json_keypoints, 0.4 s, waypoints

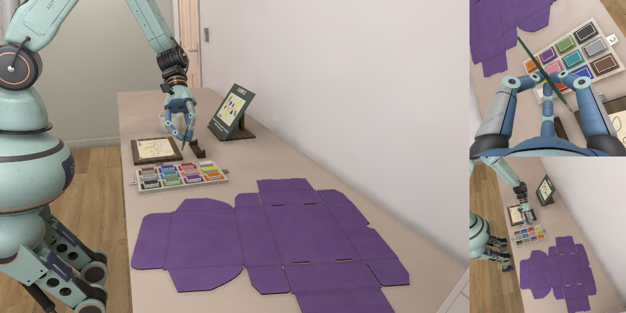R 398 -140 110, 1 -65 -76, -48 66 -57, 10, tips 0 -13 146, 10 6 145, -12 7 147. Base. Camera 237 -1127 418, 28 89 -35, 96 -30 0
{"arm": {"points": [396.5, -62.4, 201.5, 404.7, -150.1, 118.7, 390.4, -130.4, 101.7], "thumb": [0.0, -13.3, 146.4], "index": [10.3, 5.9, 145.3], "middle": [-11.5, 6.9, 146.5]}, "base": [0.0, 0.0, 0.000]}

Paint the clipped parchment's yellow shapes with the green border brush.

{"arm": {"points": [354.7, 8.5, 194.1, 359.8, -75.7, 108.2, 350.2, -62.3, 96.8], "thumb": [0.0, -12.0, 145.8], "index": [6.0, 3.4, 143.0], "middle": [-9.4, 7.5, 145.9]}, "base": [0.0, -0.2, 0.000]}
